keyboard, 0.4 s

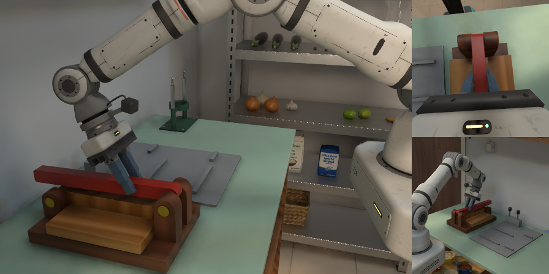R -142 370 674, 45 88 -14, -29 0 -96, 27. Base. Camera 489, 0 37 93, 100 -1 0

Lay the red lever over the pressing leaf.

> f9 x12
